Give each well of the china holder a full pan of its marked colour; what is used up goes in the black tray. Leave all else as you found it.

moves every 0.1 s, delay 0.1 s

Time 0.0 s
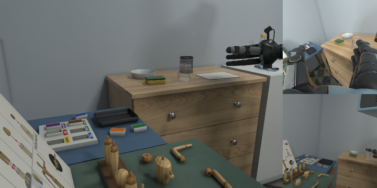C516 R592532501405507532533527591152t500408676i530590678m500590678r470590678e661422529

hold
B505500500
B518500500
B533500500
B540500500
B535500500
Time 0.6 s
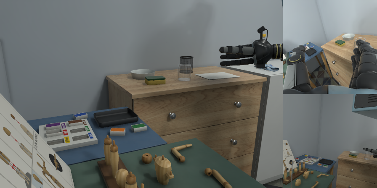C516 R580533502405508532533527591152t500408676i530590678m500590678r470590678e649422530

B520500500
hold
hold
hold
hold
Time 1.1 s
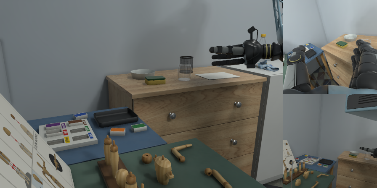C516 R576532502406507532533527591152t500408676i530590678m500590678r470590678e645422530

R500500500i500501500r500501500
Ri500508497r500508497
Ri500517491r500517491
Ri500528483r500528483
Ri500523485r500523485
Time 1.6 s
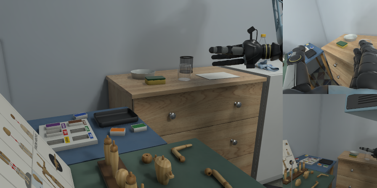C516 R576532502405507532533527591152t500408676i530602673m500590678r470602673e645422530

Ri500517488r500517488
Ri500508493r500508493
hold
Ri500502498r500502498
R498499499500499499500t500503500m500498500
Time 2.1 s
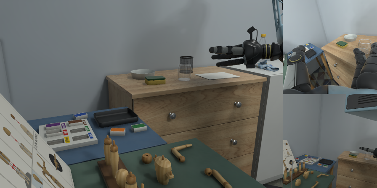C516 R576532502405507532533527591152t500407676i530624657m500590678r470624657e645422530

R493498496500498496500t500506500m500494500
R486496493499495493500t500509500m500491500
R478493490499492489500t500510500m500490500
R472492487500489485500t500510499m500490499
R466490483502487482500t500509499m500490499
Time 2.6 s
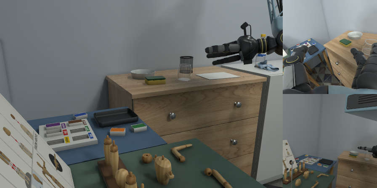C516 R567530498405522521526523594134t500420676i530625657m500577678r470625657e631409530

R462489481504485481500t500507500m500490500e440438488
R460489481505483480500t500506500m500490500e443435481
R460489481506483480500t500506500m500489500
R461489482507484482500t500507500m500489500
R461489481509484483500t500508499m500489500
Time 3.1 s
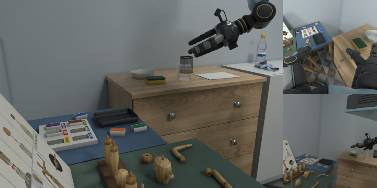C516 R549526489413549501507510599110t500429676i530625657m500562678r470625657e607384523

R462490481509485484500t500508499m500489500
R462489481510486484500t500509500m500489500
R461490481510486485500t500509500m500488494
R460490480511487486500t500509500m500488489
R460490480511488487500t500509500m500489485
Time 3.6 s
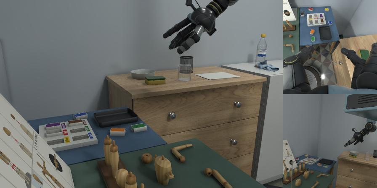C516 R530522479431571490481495598080t500440676i530625657m500544675r470625657e577359501

R460489479511489487500t500509500m500494490
R460490479510490488500t500509497m500497493
R460490479510491489500t500511492m500497497e466476441
R460490480510492490500t500511487m500498498
R460490479510494490500t500511485
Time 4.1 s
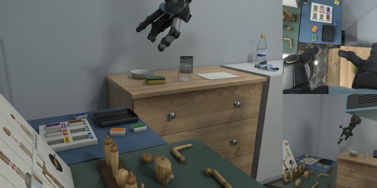C516 R509517468449586493460483590055t500455671i530625657m500534661r470625657e558343473

R459491478510495490500t500510493i500499501m500494498r500499501
R458490478509496491500t500498501i500501500m500499500r500501500
R457490477508497491500t500498499m500501500
R457490478508498492500t500500497
R456490478507499492500t500504499i500498502m500493497r500498502
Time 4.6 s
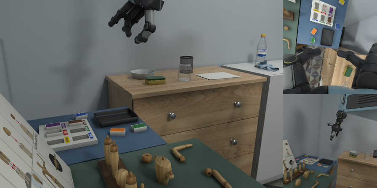C516 R488512456464593503450478584046t500463661i530625657m500532660r470625657e546337446

R456490477506500492500t500498502i500499500m500501500r500499500
R456490477505502492500t500500499i500501499r500501499
R457491478504503493500t500500498i500502498m500504502r500502498
R457491477503503494500i500505496r500505496
R457491478502504494500t500501499
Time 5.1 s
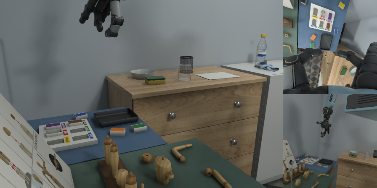C516 R466507445477597512449478583045t500464659i530622659m500533660r470622659e538338427

R456490478500505493500i500502498r500502498
R456490479499505494500
R457491479498505494500
R458491479497505495500e484524500
R459491480496505495500e484526502
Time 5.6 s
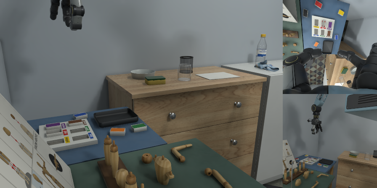C516 R443502433490599512454485588045t500465658i530625656m500533660r470625656e530347422

R464492483496505496500e485525503
R469493485496504496500
R476495488496503497500
R482497491497502499500
R490498496498501500500
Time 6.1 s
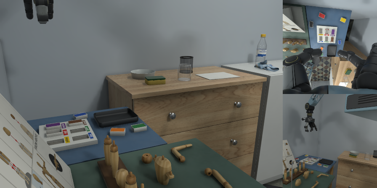C516 R427499424498600505460495592045t500465658i530625656m500533660r470625656e523360423

hold
hold
hold
hold
R500501500
R500504500e500505499
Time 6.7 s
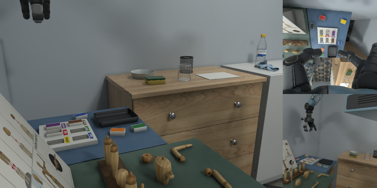C516 R425498424498600504461496592045t500465658i530625656m500533660r470625656e522362423

R500509500e500510499
R500514500e500514500
R500517500e500517500
R500520500e500521500
R500524500e499524500
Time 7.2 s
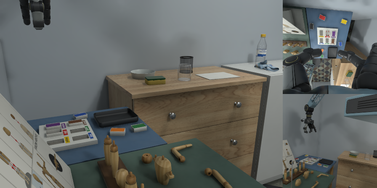C516 R425505424498600504461496592045t500465658i530625656m500533660r470625656e521370423

R500527500e498525500
R501527500e498524500
R501523500e499522500
R500520500e500521500
R500520500e500522500
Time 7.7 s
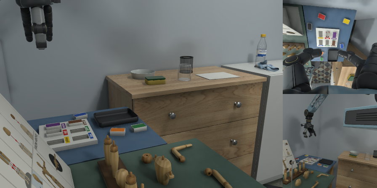C516 R425518423498600504461496592045t500465658i530625656m500533660r470625656e521382423

R500522500e500522500
R500521500e500521500
R500521500e500521500
R500520500e500521500
R500522500e500522500
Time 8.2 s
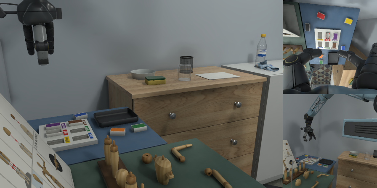C516 R425528423498600504461496592045t500465658i530625656m500533660r470625656e521391423

R500521500e500522500
R500522500e500523500
R500522500e500523500
R501523500e500523500
R501523500e500523500
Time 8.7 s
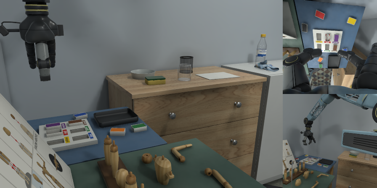C516 R425541423498600504461496592045t500465658i530625656m500533660r470625656e521406423

R500523500e500524500
R500523500e500524500
R500524500e499524500
R500522500e499523500
R500521500e500522500
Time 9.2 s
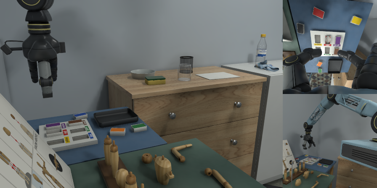C516 R425552423498600504461496592045t500465658i530625656m500533660r470625656e521415423

R500522500e500522500
R501522500e500522500
R500523501e500523500
R500523500e500524500
R500522500e500523500
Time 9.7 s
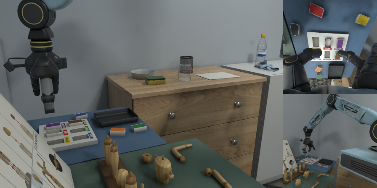C516 R425564423498600504461496592045t500465658i530625656m500533660r470625656e521427423

R500518500e501520500
R500514500e501517500
R500510500e501512500
R500506500e500507500
hold
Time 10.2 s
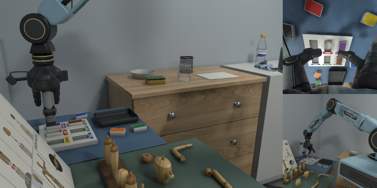C516 R425573423498600504461496592045t500465658i530625656m500533660r470625656e522437423

hold
hold
hold
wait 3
R502504500500501500500t500499500m500499500
R503509500t500503500m500495500
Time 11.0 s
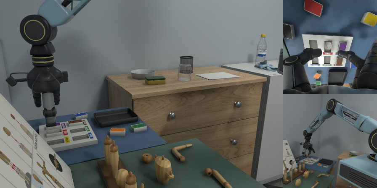C516 R425573423498600504461496592045t500465658i530625656m500533660r470625656e522437423

R504514500501501499500
R505515500m500496500
R504516500m500499500
R503515501t500504499i500498502m500495498r500498502
R501513500t500502500i500499500m500499500r500499500
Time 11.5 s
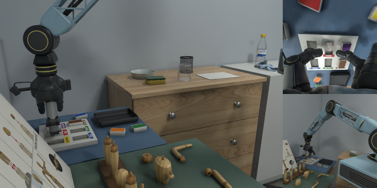C516 R427581424499600505462495592037t500467658i530625656m500528660r470625656e520440422

R500510499t500501499i500499500m500498499r500499500
R500505500t500501500i500501499m500501501r500501499
hold
Rt500501500
Rm500501500
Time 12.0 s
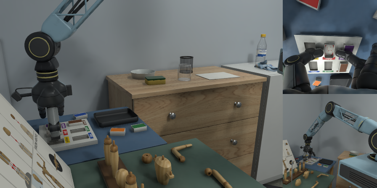C516 R428584424499600505462495592034t500470658i530625656m500527660r470625656e519442422

Rt500502500m500498500
Rt500505500m500495500
Rt500509500
Rt500509500m500495500
Rt500498500m500499500
Rt500498499i500498502m500496498r500498502
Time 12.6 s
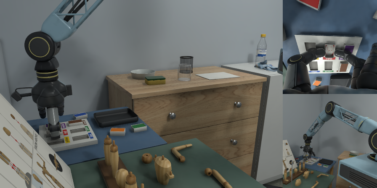C516 R428584423499600505462495592025t500475659i530625657m500523661r470625657e519442422

Rt500500498i500493506m500494497r500493506
Ri500493506r500493506
R501500500t500504499i500492506r500492506
R501499501i500492506m500496499r500492506
R501496501i500492506r500492506
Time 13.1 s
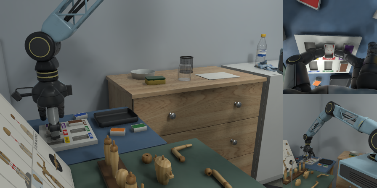C516 R428584424499600505462495592024t500474658i530615664m500521659r470615664e519442422

R500494500i500492505r500492505
R501493500i500492505m500496499r500492505
R506490504500503500500i500493504r500493504
R513488510500506500500t500503499i500493504m500495498r500493504
R523489519500511500500
